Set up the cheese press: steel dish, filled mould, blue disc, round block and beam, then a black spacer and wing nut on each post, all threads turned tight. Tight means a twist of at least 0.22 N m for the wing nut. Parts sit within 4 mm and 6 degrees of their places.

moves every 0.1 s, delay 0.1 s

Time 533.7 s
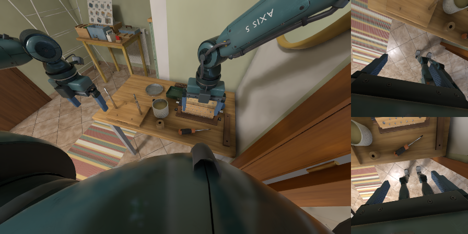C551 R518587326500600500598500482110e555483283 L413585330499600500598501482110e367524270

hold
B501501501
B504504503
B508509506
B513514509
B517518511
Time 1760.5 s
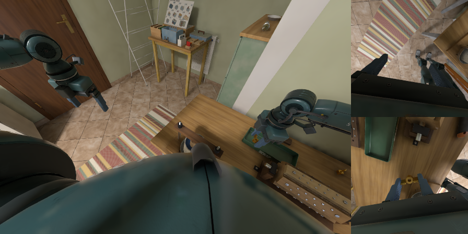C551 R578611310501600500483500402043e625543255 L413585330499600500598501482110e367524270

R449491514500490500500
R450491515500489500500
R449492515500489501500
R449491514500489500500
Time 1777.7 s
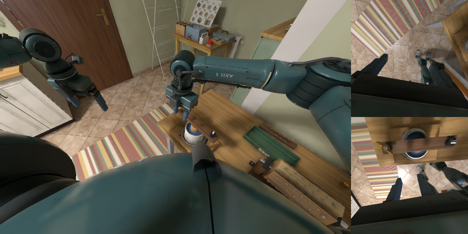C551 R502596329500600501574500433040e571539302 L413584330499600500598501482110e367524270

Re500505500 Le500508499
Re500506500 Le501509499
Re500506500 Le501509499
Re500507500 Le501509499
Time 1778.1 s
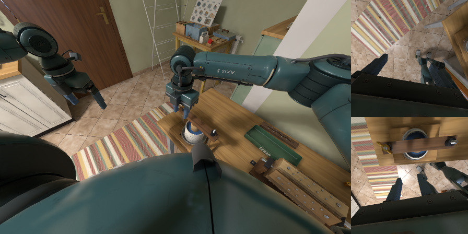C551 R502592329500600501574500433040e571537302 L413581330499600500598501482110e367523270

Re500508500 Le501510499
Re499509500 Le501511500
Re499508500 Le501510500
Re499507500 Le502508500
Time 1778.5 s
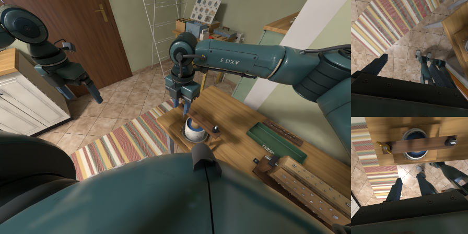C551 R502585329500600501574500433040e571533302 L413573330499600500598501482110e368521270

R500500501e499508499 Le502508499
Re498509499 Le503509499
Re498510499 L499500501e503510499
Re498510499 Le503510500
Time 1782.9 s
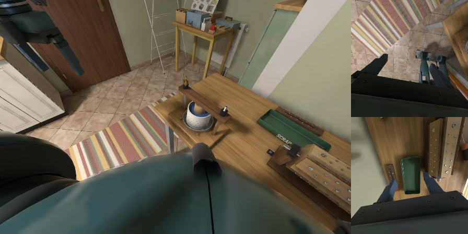C551 R645565298500600500426500432075e631534229 L413547330500600500598500482110e372507269

R551504484500517499504
R549504478500516499500
R546504473500516499504
R543505469500515499500
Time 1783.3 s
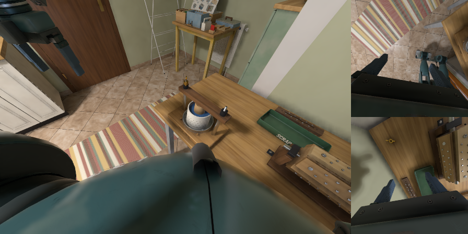C551 R667567289500600500411500454084e631534228 L413547330500600500598500482110e372507269

R541509467500514499503
R536520470500512499500
R530532476500510499500
R521543485500508500500
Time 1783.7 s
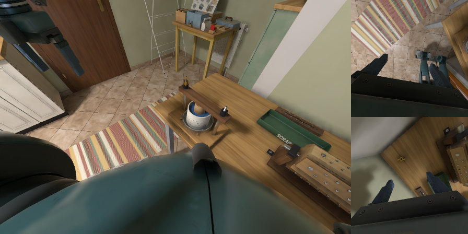C551 R684574276500600500404500472087e631535226 L413547330500600500598500482110e372507269

R512550493500505500500
R506552497
R504549499500501499500
R503539499e501504505
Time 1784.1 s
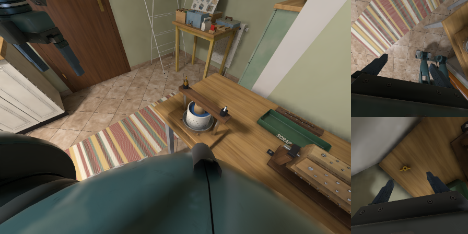C551 R689596273500600500402500479087e631538226 L413547330500600500598500482110e372507269

R501527499500501500500e501501504
R500513500
hold
hold
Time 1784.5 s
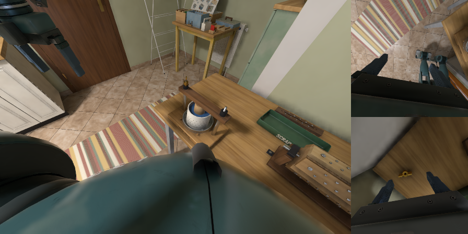C551 R689606272500600500402500480087e631540228 L413547330500600500598500482110e372508269

R500500500
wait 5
R499500500
hold
hold
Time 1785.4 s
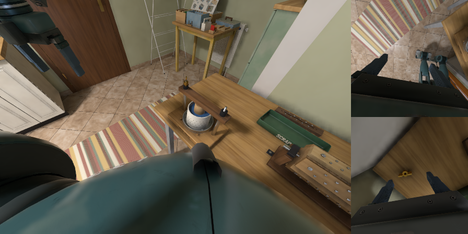C551 R689606273500600500402500480087e631540227 L413547330500600500598500482110e372508269

hold
R499507501
R499515501
R499520500
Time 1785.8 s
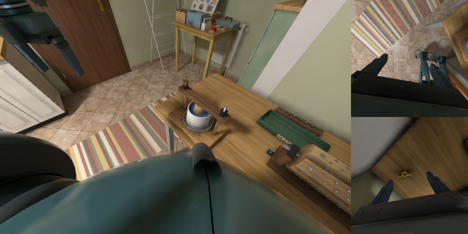C551 R689608273500600500402500480087e631540228 L413547330500600500598500482110e372508269

R500521500
R500519500
R500516500
R500509500
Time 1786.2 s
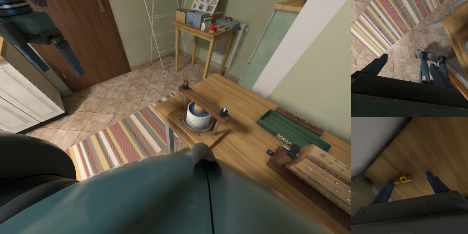C551 R689617273500600500402500480087e630543230 L413547330500600500598500482110e372508269

hold
hold
R500500500500500500494
hold
R500500500500501500494
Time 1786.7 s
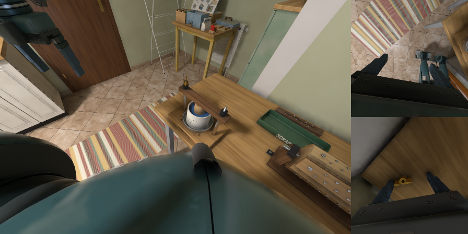C551 R689618273500600500402500480083e630543231 L413547330500600500598500482110e372508269

hold
R500500500500500500494
hold
R500500499500500500494
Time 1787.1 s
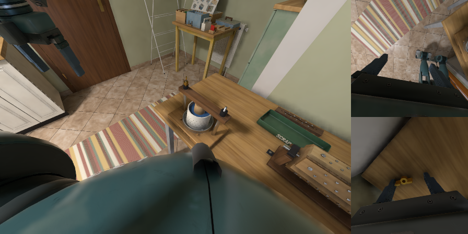C551 R689618273500600500402500480071e630543231 L413547330500600500598500482110e372508269

hold
R500500500500500500494
hold
R500500500500500500494
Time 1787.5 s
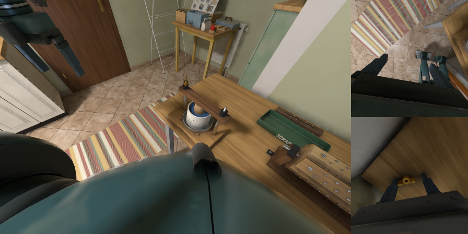C551 R689618273500600500402500480059e630543231 L413547330500600500598500482110e372508269

hold
R500500500500500500494
hold
R499500500500500500494
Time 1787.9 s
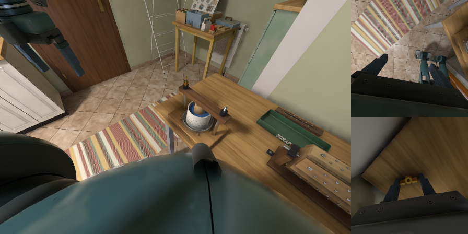C551 R689618273500600500402500480047e630543231 L413547330500600500598500482110e372508269

hold
R500500500500500500494
hold
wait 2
R500487500
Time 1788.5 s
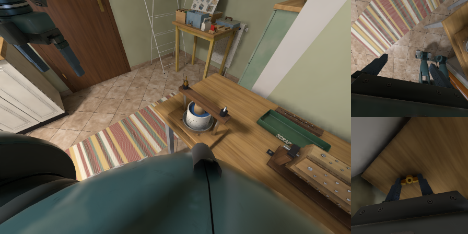C551 R689618273500600500402500480043e630543230 L413547330500600500598500482110e372508269

R500472501
R500458500
R500450501
R501446500
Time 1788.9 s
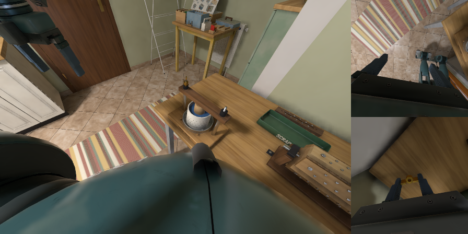C551 R689607273500600500402500480043e631540227 L413547330500600500598500482110e372508269

R500445501500499500500
R496446503
R491448507499497500500
R480455514499494500500
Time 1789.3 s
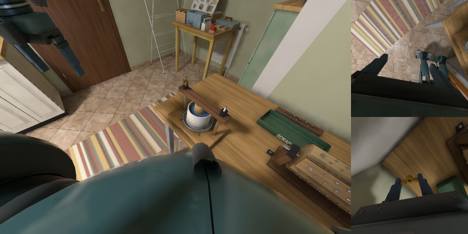C551 R688583273500600501402500480043e631536226 L413547330500600500598500482110e372507269

R469464521500491500500
R462472525500488501500
R459476527500487501500
R457479527500487501500
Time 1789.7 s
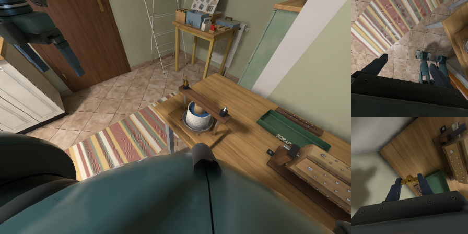C551 R676566281501600500406501467043e631534226 L413547330500600500598500482110e372507269

R456481526500487501500
R453486523500485501500e499495507
R450491520500484501500e499494503
R448496515500483501500e500498502
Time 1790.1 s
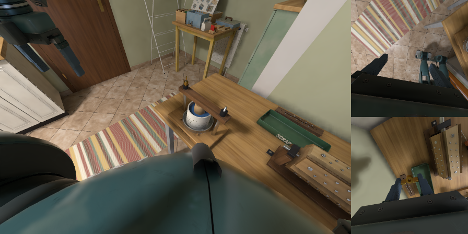C551 R657558292501600500415501448043e631533229 L413547330500600500598500482110e372507269

R447500512500482501500
R446503511500481501500
R446503511500481501500
R446503510499481501500
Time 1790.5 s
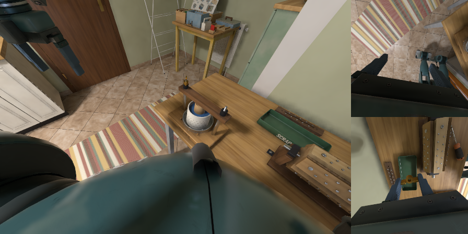C551 R633557298501600500432501427043e630532230 L413547330500600500598500482110e372507269

R446503510500481501500
R446503510500481501500
R446503510500481501500e496493523
R446502511500481501500
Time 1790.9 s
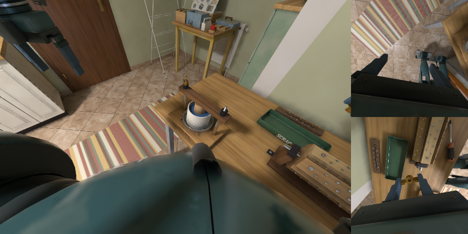C551 R610558303501600500456501410043e630531237 L413547330500600500598500482110e372507269

R446502511500482501500
R447503510499482501500
R447502510500481501500
R447502510500481501500e485492536
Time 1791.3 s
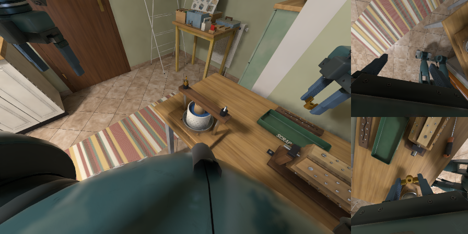C551 R586559308501600500483500401043e626528251 L413547330500600500598500482110e372507269

R447502510500481501500e481492538
R447502510500481501500e477492539
R447502510500482500500
R449502510500483500500
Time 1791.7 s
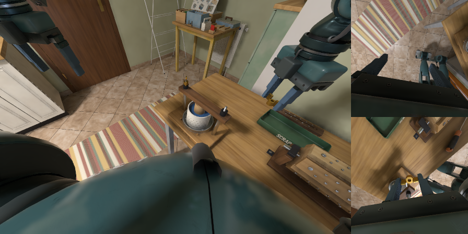C551 R562560312500600500513500401043e618525268 L413547330500600500598500482110e372507269

R452502510500483501500
R462501508501486501500
R474501505501491501500
R487501502500495500500
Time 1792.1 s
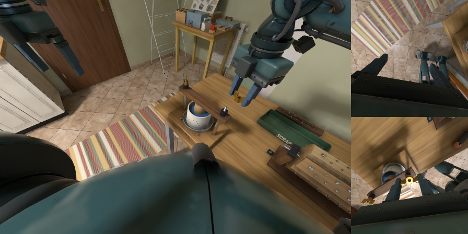C551 R542560317500600500537500407043e605523283 L413547330500600500598500482110e372507268

hold
R500500500
hold
hold
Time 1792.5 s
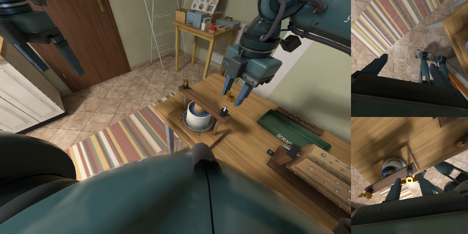C551 R538561317500600500541500409043e603523285 L413547330500600500598500482110e372507269

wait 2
R499504499
R497507498
R497509498
R499508499
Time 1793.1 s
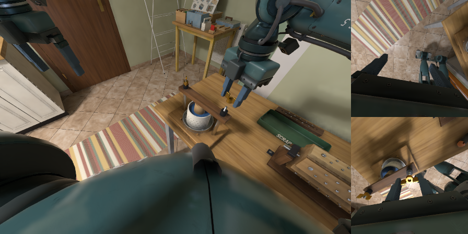C551 R538562317500600500541500409043e603524285 L413547330500600500598500482110e372507269

R500508500
R500508500
R500507500
R500506500
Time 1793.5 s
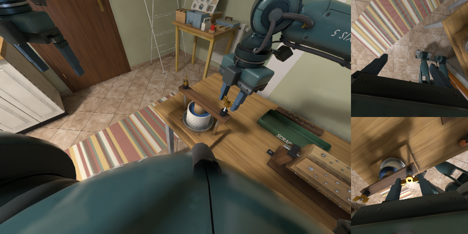C551 R537566317500600500541500409043e603526285 L413547330500600500598500482110e372507269

R500506500
R500505500
R500503500
hold
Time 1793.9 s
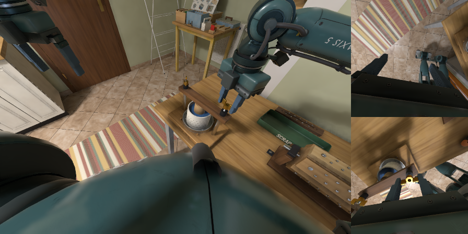C551 R537569317500600500541500409043e603527285 L413547330500600500598500482110e372507269

hold
R500501500
R500503500
R500504500
R500504500500500500513
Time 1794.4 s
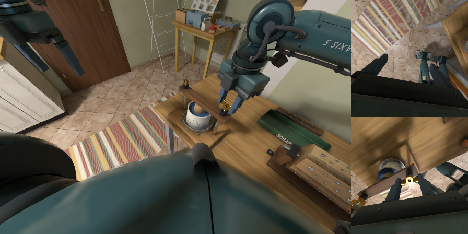C551 R537569317500600500541500409043e603528285 L413547330500600500598500482110e372507269

hold
R500501500
hold
R499500499
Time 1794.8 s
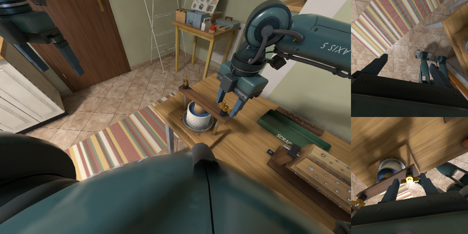C551 R537571317500600500541500409056e603528285 L413547330500600500598500482110e372507269

R492498495
R485496490
R491495486
R503496487
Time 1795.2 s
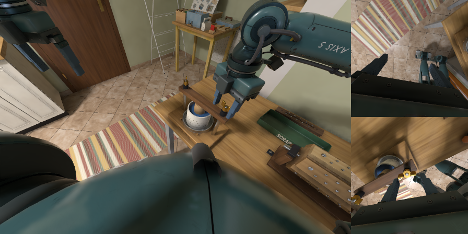C551 R533570314500600500541500409056e602528287 L413547330500600500598500482110e372507269

R514498498500498501500
R520499509500494501500e512500489
R522500510500493500500
R523500505500494500500
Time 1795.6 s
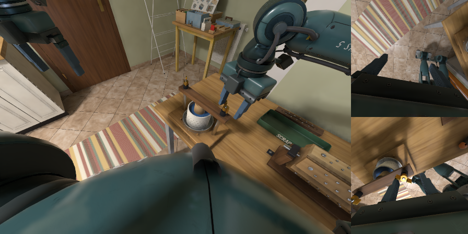C551 R540569314500600500546500411056e606527283 L413547330500600500598500482110e372507269

R521501498500493500500
R516501491500493500500
R508500485500493500500
R500500482500493499500
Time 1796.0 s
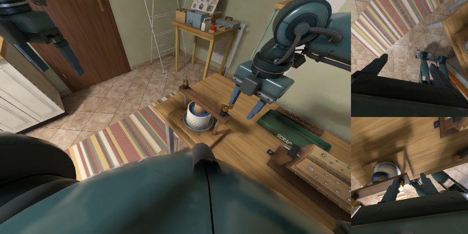C551 R547569312499600500555501416056e611529277 L413547330500600500598500482110e372507268

R492500482499493499500
R486500486499493500500
R482500492499493500500
R481500499500493500500
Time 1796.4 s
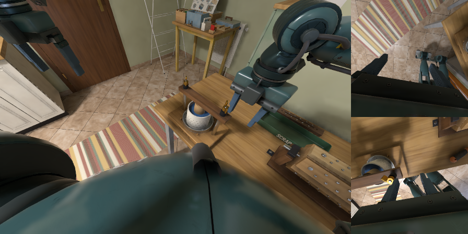C551 R544569305500600500563500423056e612529277 L413547330500600500598500482110e372507269

R485500508500493501500
R490500514500493501500
R496500519500493500500
R504501522500494500500
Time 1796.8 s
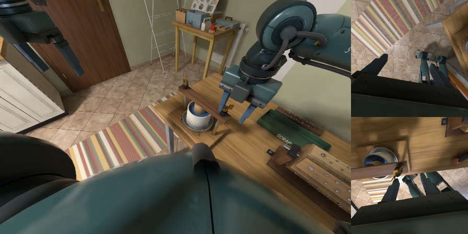C551 R538569309500600500571500430056e606528282 L413547330500600500598501482110e372507269

R512501520500494500500
R518500516501493500500
R520500509501493500500e511498489
R520500502500494500500e513500487
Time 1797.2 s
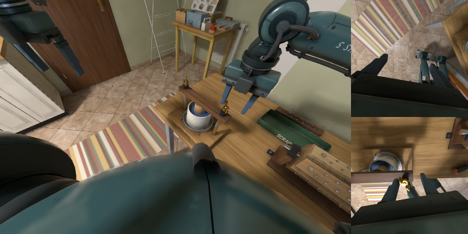C551 R544569317500600500578500438056e607530282 L413547330500600500598500482110e372507269

R516500493500494500500e511502488
R511500486500493500500e511502488 L500500500
R504500482500493500500e507499491
R497500481500493500500
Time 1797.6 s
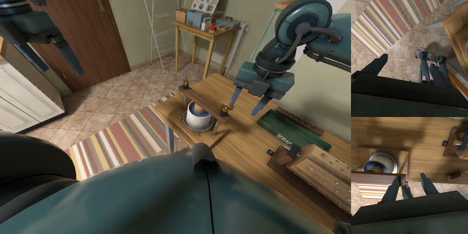C551 R549569313500600500584500446056e612530277 L413547330500600500598500482110e372507268

R489500483499493500500
R484500488499493500500
R482500496500493500500
R484500504500493500500
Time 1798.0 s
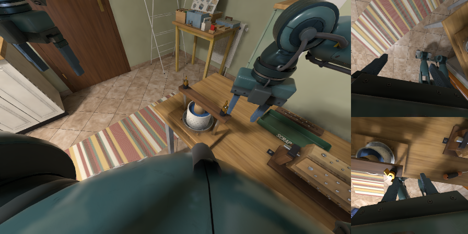C551 R545569307500600500589500455056e612529277 L413547330500600500598500482110e372507269

R487500513500493500500
R492501519500493500500
R499501523500493500500
R507500523500493501500
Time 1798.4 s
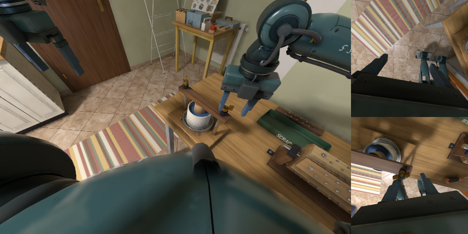C551 R540569313500600500594499465056e607529283 L413547330500600500598500482110e372507269

R513500519500494501500
R517501513501494500500
R518501504501493500500
R517500496500493500500
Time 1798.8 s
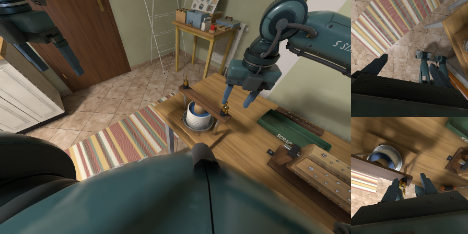C551 R546569320500600500597500475056e607530282 L413547330500600500598500482110e372507269

R513500488500494500500
R507500483500494500500
R500500481500493500500
R494500481499493499500
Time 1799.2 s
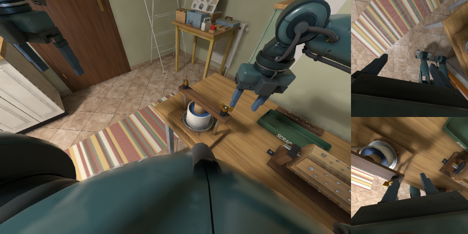C551 R550569315500600500599500484056e612531277 L413547330500600500598500482110e372507268

R488500486499493499500
R483499493500493500500
R483500502500493501500
R484500510500493501500
